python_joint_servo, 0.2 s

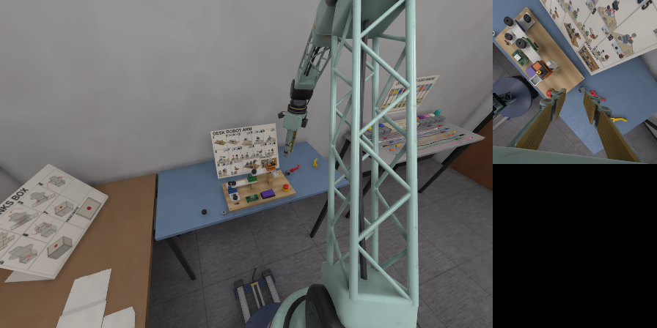R joints 23 40 101 1 41 114, 751 -295 216, -1 2 -100, 68 -73 -2, 49. Torso joints 149. Base. Camera 60 184 826, 71 -23 -66, -31 -95 0
arm.servo_j([0.394, 0.694, 1.756, 0.020, 0.709, 1.987])
arm.gripper.move(0.049)
torso.move(0.149)
base.move(0.000, 0.000, 0.000)

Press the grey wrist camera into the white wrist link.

arm.servo_j([0.413, 0.751, 1.748, 0.005, 0.644, 1.726])
